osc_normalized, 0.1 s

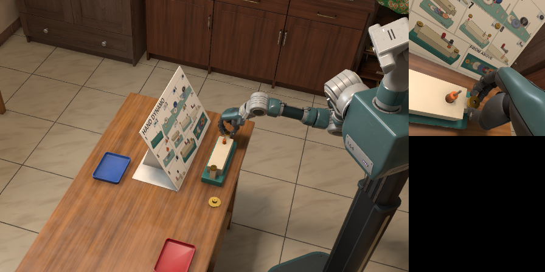R 261 -508 90, 1 0 -100, 57 -82 0, 18, tips 14 31 124, 24 64 125, 6 63 125, -10 40 61, -20 39 55. Base. Camera 983 747 1481, -31 -64 -70, -92 39 6

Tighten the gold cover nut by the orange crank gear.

[0.002, 0.000, -0.001, 0.000, 0.002, -0.309, 0.94, 0.000, 0.000, 0.000, 0.000, 0.000, 0.000, 0.000, 0.000, 0.000, 0.000, 0.000, 0.000, -0.004, 0.000, -0.008, 0.000, 0.000, 0.000]
